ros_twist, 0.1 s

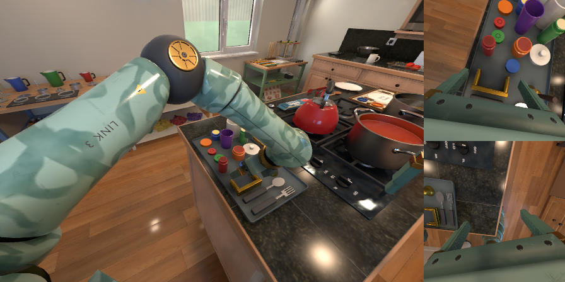R 412 -296 239, 0 0 -100, -35 -94 0, 110. L 514 44 94, 32 42 -85, 79 -61 0, 110. Base. Head 21 39. Camera 135 30 506, 73 27 -63, 35 -94 0

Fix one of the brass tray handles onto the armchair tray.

right_twist: {linear: {x: 0.000, y: 0.000, z: 0.000}, angular: {x: 0.00, y: 0.00, z: 0.00}}
right_gripper: {position: 0.110}
left_twist: {linear: {x: -0.019, y: -0.031, z: -0.115}, angular: {x: 0.00, y: 0.01, z: -0.26}}
left_gripper: {position: 0.110}
cmd_vel: {linear: {x: 0.000, y: 0.000}, angular: {z: 0.00}}
head: {pan: 0.00, tilt: 0.00}
